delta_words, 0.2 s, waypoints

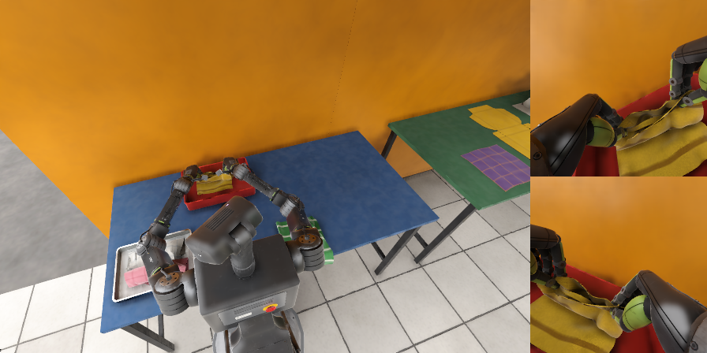R -240 1013 959, -38 89 26, -24 -37 90, 0, tips 15 35 122, 21 46 124, 3 44 123, -12 47 122, -28 88 110. L -366 1019 923, 19 88 43, 23 38 -89, 0, tips 17 -40 125, 23 -52 126, 6 -49 127, -12 -47 122, -28 -49 109. Base. Camera 1909, -1 74 67, 100 2 0

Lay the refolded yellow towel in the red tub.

R right 4 down 16 near 16 tipnear 3 cw 1t503527488i498482491m502494496r500501500l500500500 L right 4 down 16 near 14 tipnear 3 cw 1 open 1t504463480i496522490m498512493r500499500l500500500
